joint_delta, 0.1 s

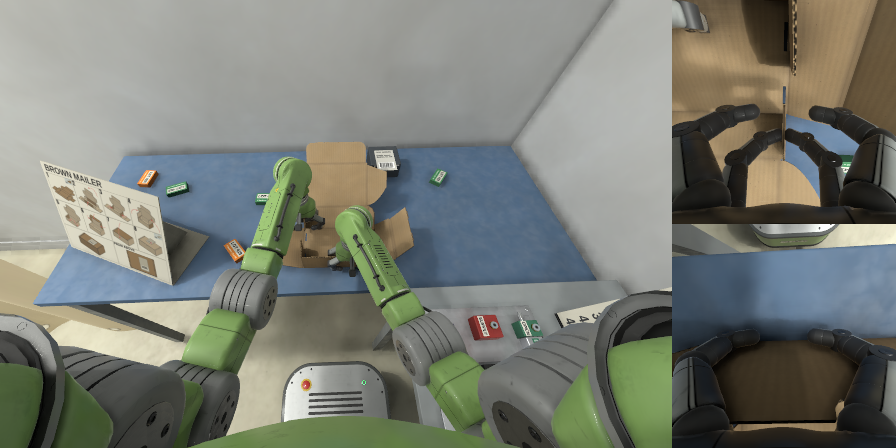R joints -20 -20 69 42 34 -109 -34, 459 -59 0, 2 0 -100, 1 100 0, 47, tips 19 -32 132, 18 31 130, -18 31 130, -18 -31 130. L joints -13 4 58 37 38 -117 -39, 573 88 74, 8 -1 -100, 1 100 -1, 48, tips 18 32 131, 18 -32 131, -18 -7 143, -18 7 143. Torso joints 740. Base. Head -2 56. Camera 102 -2 774, 56 -2 -83, -3 -100 0

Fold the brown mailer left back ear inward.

R502516486484502502499501t500500500i500501501m500506504r500499502 L495450528524506491510501t500500500i500501500m500511495r500490495 B500500500
